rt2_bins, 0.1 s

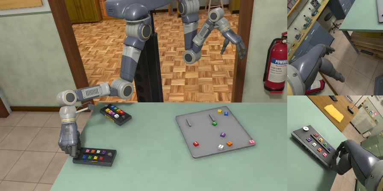R 166 -737 28, 0 0 -100, 70 -71 0, 10, tips 18 30 106, 17 65 108, 6 44 72, -10 41 63, -21 39 57. L 371 200 138, 0 0 -100, -100 0 0, 96, tips 15 12 123, 21 -106 124, 4 -106 125, -13 -107 122, -28 -104 102. Base. Camera 940 -1014 775, -62 56 -55, 72 68 -12

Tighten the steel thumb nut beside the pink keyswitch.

0 128 128 127 128 129 134 228 128 128 128 128 128 128 128 128 128 128 128 128 128 128 128 128 128 128 128 128 128 0 128 128 128 128 128 128 128 128 128 128 128 128 128 128 128 128 128 128
